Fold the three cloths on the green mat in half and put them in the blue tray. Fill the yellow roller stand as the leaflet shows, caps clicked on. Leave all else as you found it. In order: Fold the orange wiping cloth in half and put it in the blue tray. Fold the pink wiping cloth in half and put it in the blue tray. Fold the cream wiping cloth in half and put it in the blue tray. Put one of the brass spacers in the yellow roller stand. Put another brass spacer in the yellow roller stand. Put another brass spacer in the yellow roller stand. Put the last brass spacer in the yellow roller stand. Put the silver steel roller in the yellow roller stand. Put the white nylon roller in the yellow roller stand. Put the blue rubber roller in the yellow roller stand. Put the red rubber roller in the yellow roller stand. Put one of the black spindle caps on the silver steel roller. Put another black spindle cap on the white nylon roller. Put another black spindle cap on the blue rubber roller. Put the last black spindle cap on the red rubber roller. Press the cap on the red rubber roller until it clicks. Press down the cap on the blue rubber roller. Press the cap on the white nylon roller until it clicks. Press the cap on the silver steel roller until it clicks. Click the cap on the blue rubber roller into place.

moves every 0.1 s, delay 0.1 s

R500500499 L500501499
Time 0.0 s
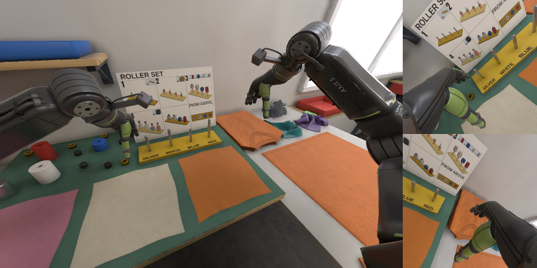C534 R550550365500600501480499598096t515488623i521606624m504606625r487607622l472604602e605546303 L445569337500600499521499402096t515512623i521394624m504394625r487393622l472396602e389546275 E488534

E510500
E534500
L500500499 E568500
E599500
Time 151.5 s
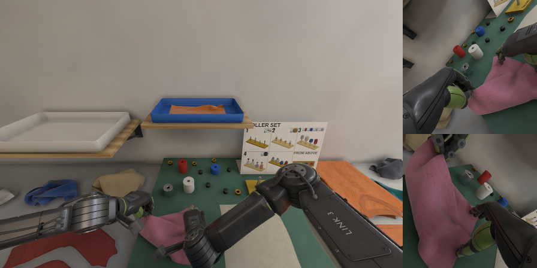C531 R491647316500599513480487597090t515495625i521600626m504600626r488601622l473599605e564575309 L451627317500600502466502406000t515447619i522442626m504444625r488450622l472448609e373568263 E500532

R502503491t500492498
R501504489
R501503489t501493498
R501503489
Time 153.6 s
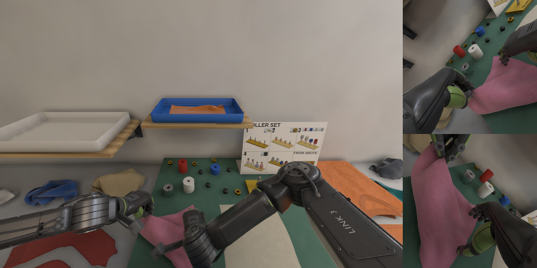C531 R490645314500600505480495598077t515501624i521592625m504593625r488591622l473590609e565573309 L451627317500600502466502406000t515447619i522442626m504444625r488450622l472448609e373568263 E500532

R500502505497500500500t500503500i500498500m500499500
R501502503t501514500i500493500m500497500
R501504500t500502500i500499500m500499500
R500506498m500498500
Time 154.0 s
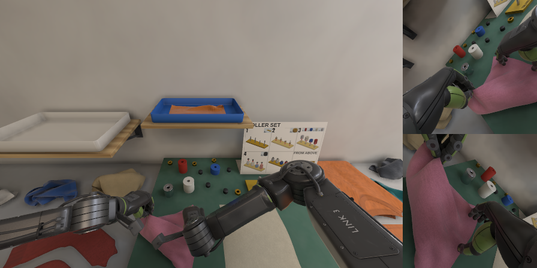C531 R490645316500600502480498598062t515510625i521586625m504589625r488588622l473588610e566573309 L451627317500600502466502406000t515447619i522442626m504444625r488450622l472448609e373568263 E500532

R500508498i500501500
R501508499
R501506500
R501504499
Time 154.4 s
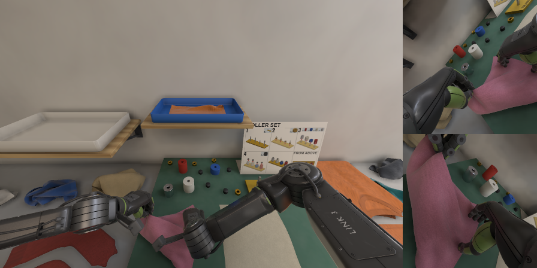C531 R490648316500600502480498598066t515506624i521587625m504588625r488588622l473588610e565574309 L451627317500600502466502406000t515447619i522442626m504444625r488450622l472448609e373568263 E500532

hold
hold
R501504500500500500500t500504500i500499500m500499500r500494500l500496500
Rt501514500i500494500m500496500l500496500
R501504501t502528497i500487499m501493500l499498499
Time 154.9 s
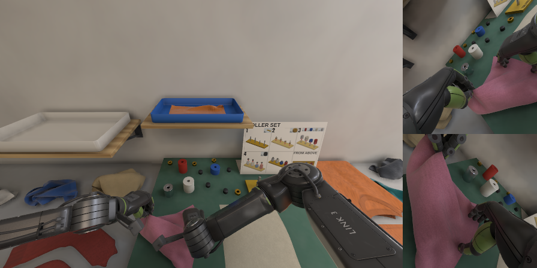C531 R490648317500600501480499598066t515506624i521586625m504587625r488585622l473584611e565574309 L451627317500600502466502406000t515447619i522442626m504444625r488450622l472448609e373568263 E500532

R501504502t503542491i500480498m501488499r500498500l499501498
R502504503t504546487i500478496m501485498r500496500l499498498
Rt503527491i500484497m500485498r500489500l500491499
R501503500t500503500i500492498m500488499r500487500l500488500
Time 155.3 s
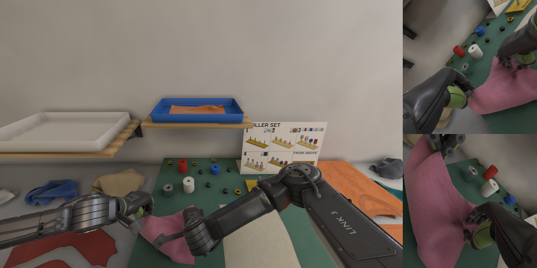C531 R490648318500600502480498598005t518549615i521563623m505575624r488580622l473581609e566574309 L451627317500600502466502406000t515447619i522442626m504444625r488450622l472448609e373568263 E500532

R501502500t499493505i500497500r500489500l500490500
R501502500t498487506i500502501m500498501r500496500l500497500
R501502500t498480506i500509502m499503501r500503500l500503500
R502502500t498477505i500513503m499507502r500507500l500507500
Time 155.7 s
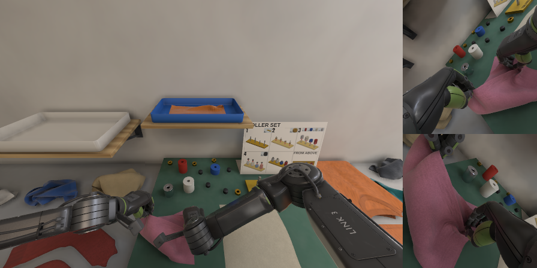C531 R490649318500600502480498598009t516541620i521561623m505567623r488568622l473570609e566574309 L451627317500600502466502406000t515447619i522442626m504444625r488450622l472448609e373568263 E500532

R502502501m500505502r500504500l500504500
R502502502t499485503i500509502m500504502
Rt499487502i500508501
Rt499488501
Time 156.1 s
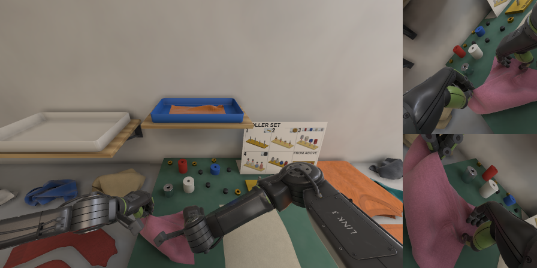C531 R490648319499600502480498598030t516526624i521571625m504572625r488573622l472575609e566574309 L451627317500600502466502406000t515447619i522442626m504444625r488450622l472448609e373568263 E500532

R501504499t499488501i500505500m500502501
Rt499488501
Rt499488501
Rm500503501 L500501499
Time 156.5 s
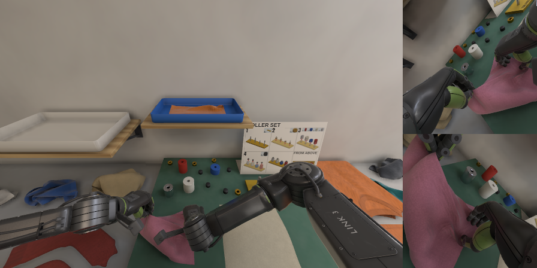C531 R490648320499600502480498598035t516524624i521576625m504571625r488573622l472575609e566574309 L451627317500600502466502406000t515447619i522442626m504444625r488450622l472448609e373568263 E500532

Rt499493501i500501500m500502500r500496500l500496500 L499503499
R502504497t500502500i500498500m500499500r500495500l500495500 L498505500
Rt500507499i500495499m500498499 L497506500
Rt500511498i500493499m500497499 L496508500
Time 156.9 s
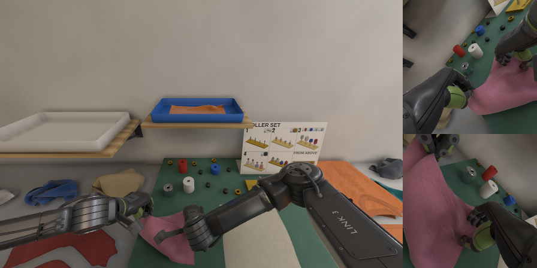C531 R490648320499600502480498598034t516524623i521576625m504571625r488569622l472571609e566574309 L451629318500600502466502406000t515447619i522442626m504444625r488450622l472448609e373569262 E500532

Rt500509498 L495509500
Rt500506499i500497500m500498500r500499500l500499500 L495509501
Rt500500501m500499501r500498500l500498500 L495509501
Rt500497501i500500501r500498500l500497500 L496509500
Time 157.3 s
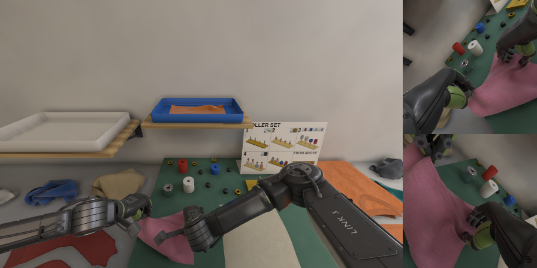C531 R490648320499600502480498598022t516532622i521570624m504568624r488568622l472570609e566574309 L448632318500600502466502406000t515447619i522442626m504444625r488450622l472448609e373569260 E500532

Rm500500501r500498500 L496509500
Rt500496501r500498500l500498500 L496509501
Rm500499500 L497509501500499500500
Rl500499500 L497509500500498500500
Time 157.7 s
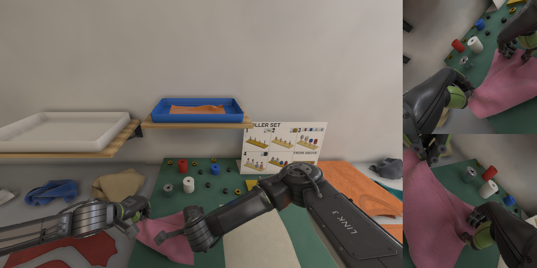C531 R490648320499600502480498598023t516530623i521570625m504567625r488565622l472567609e566574309 L446636319500600502467502406000t515447619i522441626m504444625r488450622l472448609e372570260 E500532

Rr500499500l500499500 L497509500500497500500e502501502
Rt499497501 L496509501500496500500e501500502
L497507501500497500500
L499505500500498500500
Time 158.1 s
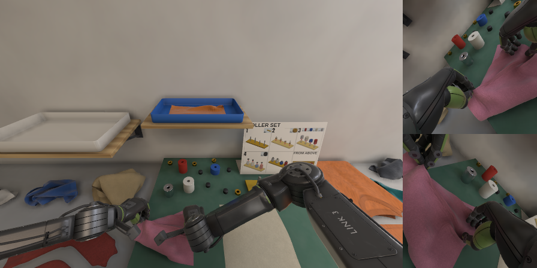C531 R490648320499600502480498598023t516530623i521569625m504567625r488564622l472566609e566574309 L444640319501600502472502404000t515447619i522441626m504444625r488450622l472448609e373571260 E500532

hold
hold
L500500499
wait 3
R502501498t499496501
R502499499t499495501m500501500r500503500l500503500
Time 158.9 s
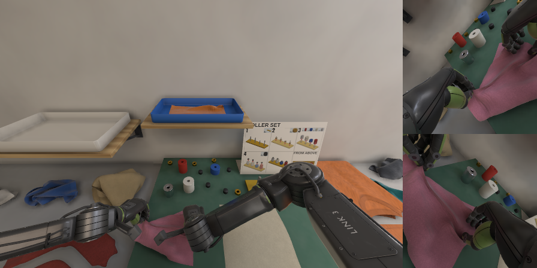C531 R490648320499600502480498598023t516530623i521570625m504567625r488564622l472566609e566574309 L444640319500600501473502404000t515447619i522441626m504444625r488450622l472448609e373571260 E500532

R502497500t500494501m500503501r500506500l500506500
R501494501m500504501r500506500l500506500
R501494501
R501496501t500495500i500504500m500505500r500506500l500506500
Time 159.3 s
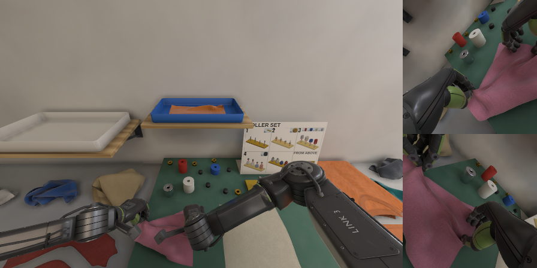C531 R490646320500600502480498598031t515524624i521570625m504570626r488570622l472572609e567572309 L444640319500600501473502404000t515447619i522441626m504444625r488450622l472448609e373571260 E500532

R501497501t500495500
R501497500501500500500t500495500i500504500m500504500r500505500l500505500
R502497500502500500500t500494500i500506500m500506500r500505500l500505500
R502498501502500500500r500504500
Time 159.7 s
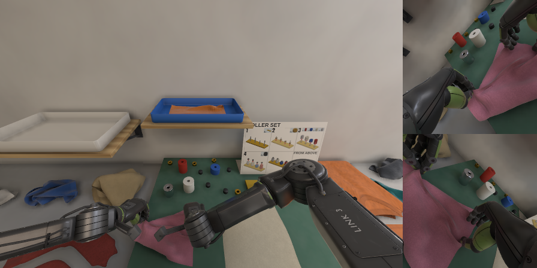C531 R490645320500600502480498598041t515519624i521575625m504575626r488576622l472578609e567571309 L444640319500600501473502404000t515447619i522441626m504444625r488450622l472448609e373571260 E500532

R502499501503500500500t500493500i500507500m500507500r500507500l501505500
R501499500503500500500i500504500m500504500r500505500l501505500
R501499500503500500500t500492500i500508500m500507500r500508500l501506500
R502499501503500500500t500495500i500504500m500504500r500504500l500504500
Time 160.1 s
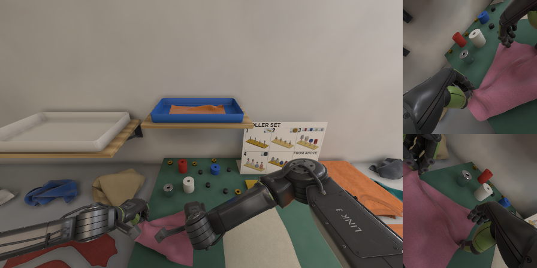C531 R491644321500600506480494598056t515511624i521582625m504582626r488583622l473585609e567571309 L444640319500600501473502404000t515447619i522441626m504444625r488450622l472448609e373571260 E500532

R502500501503500500500t500494500i500506500m500506500r500506500l500503500
Rl500503499
R501501499501500500500l500503499
hold
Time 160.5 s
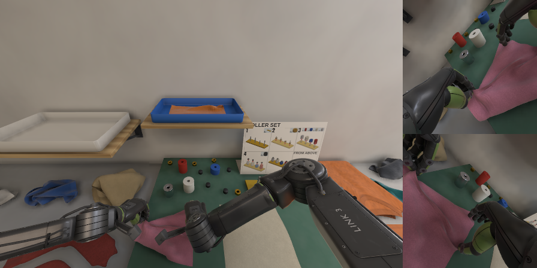C531 R491643322500600510480490597069t515505624i521589626m504589626r488590622l473589609e567571309 L444640319500600501473502404000t515447619i522441626m504444625r488450622l472448609e373571260 E500532

hold
R499501498499502500500t500499500i500501500m500501500r500501500l499503499
R499501497498504500500t500497500i500503500m500503500r500503500l499504498
R499501497497506501500e497507499
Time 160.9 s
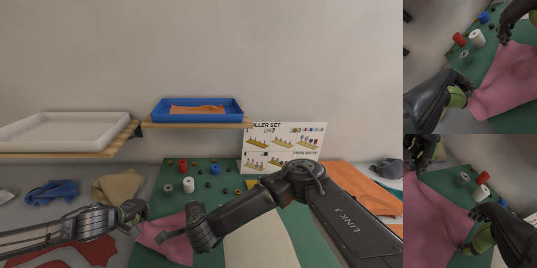C531 R491644322500600509482491598071t515504624i521590626m504590626r488591622l473590609e566572309 L444640319500600501473502404000t515447619i522441626m504444625r488450622l472448609e373571260 E500532

R498501497496507501500t500496500i500503500m500504500r500503500l500505498
R498503497496507500500i500502500
R498503497498506500500t500497500i500503500m500503500r500503500l499505498
R499503498499504500500
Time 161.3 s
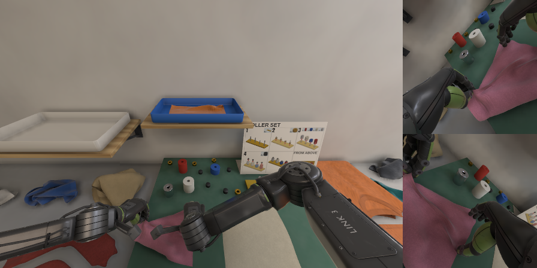C531 R490644320500600504492496600079t515500624i521593626m504594626r488594622l473594608e564574309 L444640319500600501473502404000t515447619i522441626m504444625r488450622l472448609e373571260 E500532

R500504498
R501505498
R501506498
R501507499
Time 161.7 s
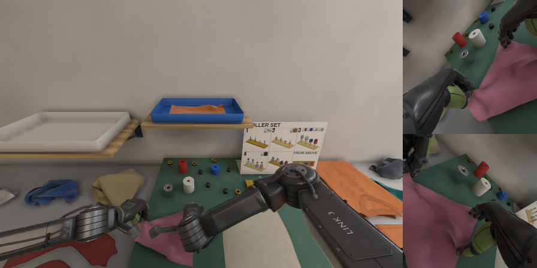C531 R490646320500600503494497600082t515498624i521595626m504595626r488596622l472594607e563575309 L444640319500600501473502404000t515447619i522441626m504444625r488450622l472448609e373571260 E500532

R501508499
R501507499
R501505499
hold
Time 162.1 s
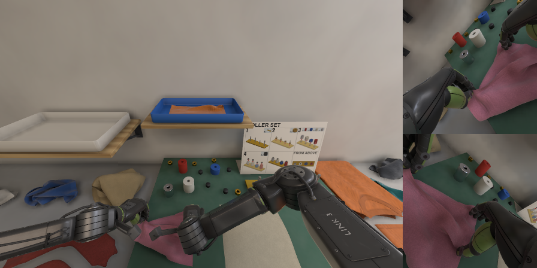C531 R490648320500600503494497600082t514498624i521595626m504595626r488596622l472594607e563577309 L444640319500600501473502404000t515447619i522441626m504444625r488450622l472448609e373571260 E500532

hold
R501504499500500500500
R501504500t501505501i500498500m500499500r500495500l500498501
Rt501514501i500494501m500497500
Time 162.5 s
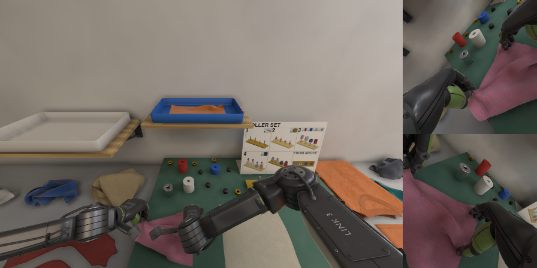C531 R490648320500600502494498600082t514498624i521595626m504595625r488596622l472594607e563577309 L444640319500600501473502404000t515447619i522441626m504444625r488450622l472448609e373571260 E500532

R501504501t502528500i499487501m500493500
Rt503542496i499481500m500489499r500498500
R502504503t504547491i499478498m501486499r500497500l500498501
R502505504i500482497m500488499r500492500l500493501
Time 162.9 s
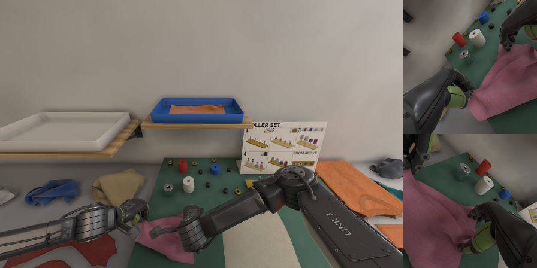C531 R489648320500600501494499600049t515518625i520579626m504586625r488590622l472592608e563576309 L444640319500600502473502404000t515447619i522441626m504444625r488450622l472448609e373571260 E500532

R501504503t501515494i500492498m500493499r500494500l500494501
R501503500t499487503i500503500m500501500r500498500l500499500
Rt497469507i500511501m500505501l500501500
R502503500t498466506i501515501m500507501l500502500
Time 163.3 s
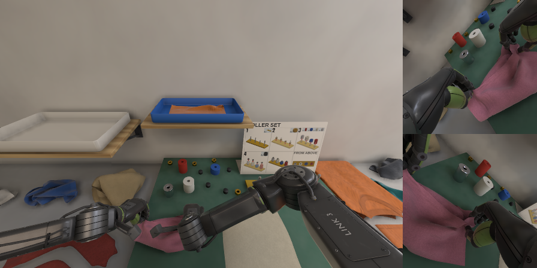C531 R489648322500600503494497600022t517538620i520571624m504579624r488585622l472587609e563576309 L444640319500600501473502404000t515447619i522441626m504444625r488450622l472448609e373571260 E500532

R501503502t499478503i501513501m500504502r500499500l500499500
R501503501t499481502i501508500
R501504498i500499500m500497500r500497500
R501504498t499484501i500497500m500498500l500498500
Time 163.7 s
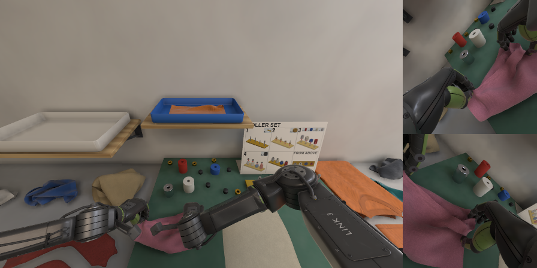C531 R489648323500600503494497600050t516519624i521585625m504583626r488584622l472586609e563576308 L444640319500600501473502404000t515447619i522441626m504444625r488450622l472448609e373571260 E500532

R502505498500500500500t499494500i500495500m500497500r500496500l500496500
R502505498t500502500i500499500m500499500r500495500l500494500
R502505498t500511499i500496500m500498500
R501504499t501521496i499491499m500495499
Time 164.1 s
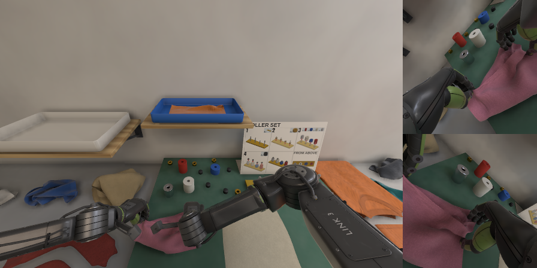C531 R489648323500600502494498600048t516518624i521581625m504581625r488579622l472581609e563576309 L444640319500600501473502404000t515447619i522441626m504444625r488450622l472448609e373571260 E500532

R501504501t501524495i499489499m500493499r500498500l500498500
Rt501518496m500492499r500496500l500496500
Rt500504500m500493500r500494500l500494500
R502503497t499496502r500493500l500494500
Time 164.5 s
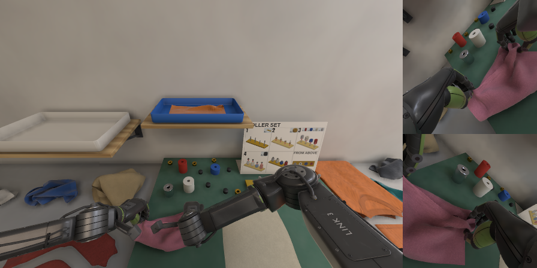C531 R489648324500600503494497600019t516540620i520571625m504576625r488575622l472577609e563576308 L444640319500600501473501404000t515447619i522441626m504444625r488450622l472448609e373571260 E500532

Rt499493502i501500500l500495500
Rt499494502r500496500
Rt500495502i500502501
Rt500496501m500496500
